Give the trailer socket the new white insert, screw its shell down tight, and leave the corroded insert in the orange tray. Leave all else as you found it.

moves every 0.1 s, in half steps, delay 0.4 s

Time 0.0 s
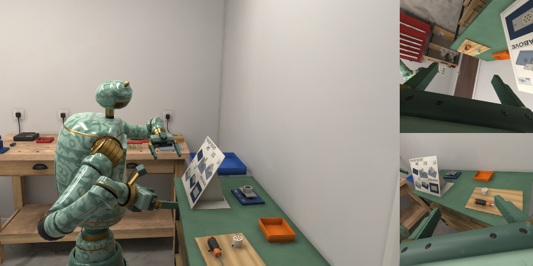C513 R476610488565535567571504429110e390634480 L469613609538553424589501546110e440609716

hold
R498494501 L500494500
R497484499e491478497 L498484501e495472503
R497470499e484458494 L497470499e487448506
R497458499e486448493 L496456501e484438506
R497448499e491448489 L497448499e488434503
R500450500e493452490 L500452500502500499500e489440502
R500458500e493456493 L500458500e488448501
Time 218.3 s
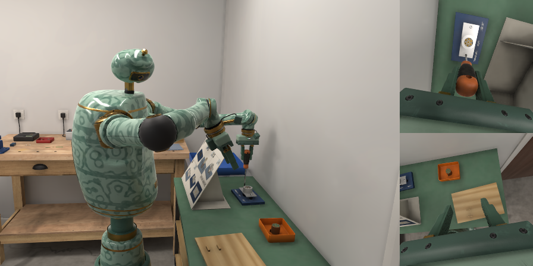C513 R533589513546588511522500403059e476546441 L567626653501600496401500484031e497578670

L500498500499388499500
L500498500499390499500
L500498500500390500500
L500496500500388500500
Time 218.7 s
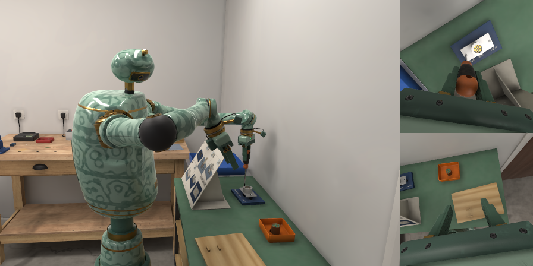C513 R533589513546588511522500403059e476546441 L567626653504600498456500410031e497576672

L499498499500396500500
L499498499500436500500
L500500500
hold
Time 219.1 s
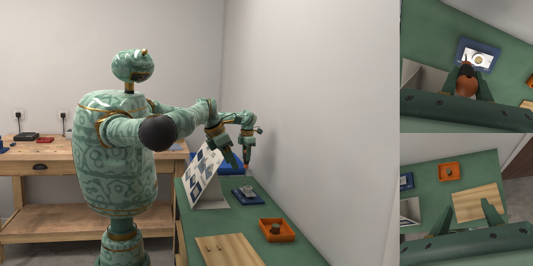C513 R533589513546588511522500403059e476546441 L567626653504600501539500408031e497574672

L499498501501500499500
hold
hold
L497500497
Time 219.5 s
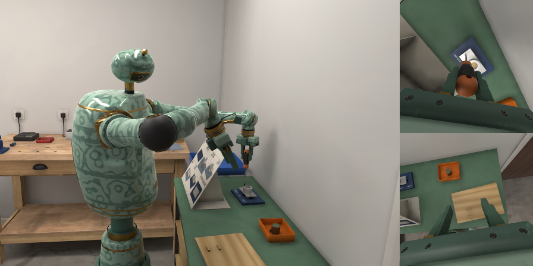C513 R533589513546588511522500403059e476546441 L567626653502600503578500438031e498572671

hold
L497504497
L499508499
L500506500
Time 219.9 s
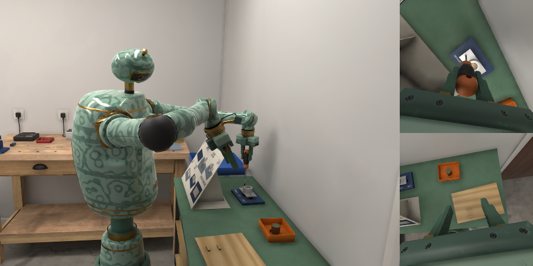C513 R533589513546588511522500403059e476546441 L567626653502600504579500438031e498572672

hold
L499502499
hold
L499502501497506500500
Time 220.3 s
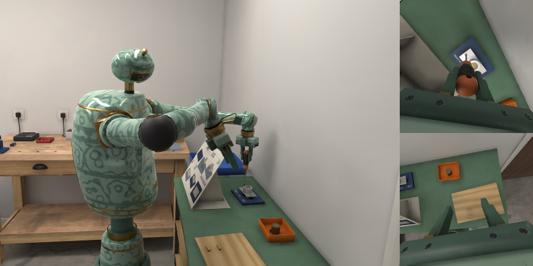C513 R533589513546588511522500403059e476546441 L567627653502600504579500438031e498572672

L499502501497546500500
L499502501499590501500
L497502500499610501500
L499502501499612501500
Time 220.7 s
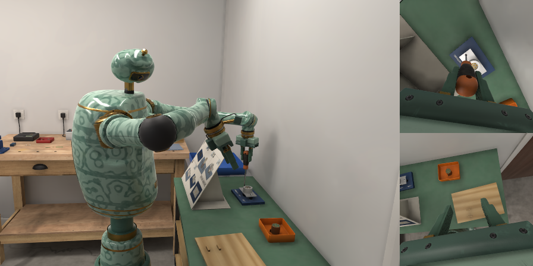C513 R533589513547588511522500403059e476546441 L567628653503600504579501438031e498572672

L500502500500612500500
L500502500500612500500
L500504500500612500500
L500502500499610501500
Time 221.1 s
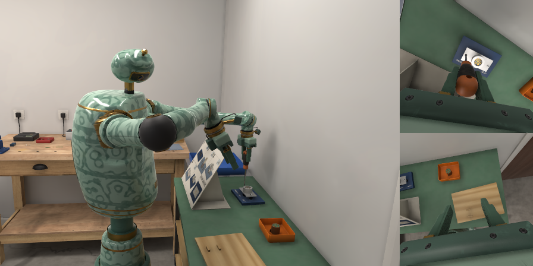C513 R533589513546588511522500403059e476546441 L567628653504600501533500406031e497575673

L500502500501612501500
L500502500500612500500
L500502500500612500500
L500502500500610500500
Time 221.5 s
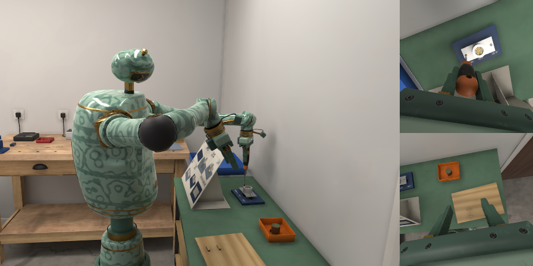C513 R533589513546588511522500403059e476546441 L567628653504600498450500413031e496577672

L500502500500610500500
L500502500500612500500
L499502499500612500500
L500502500500612500500
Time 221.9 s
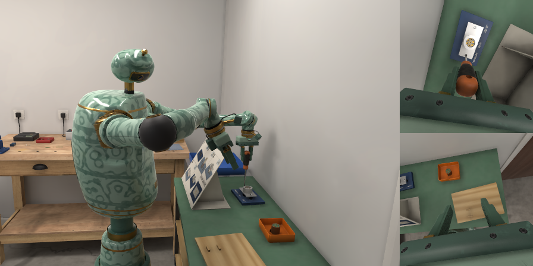C513 R533589513547588511522500403059e476546441 L567628654501600496404500471031e497579670

L500500500500610500500
L499500499500610500500
L499500499500612500500
L500500500499612501500
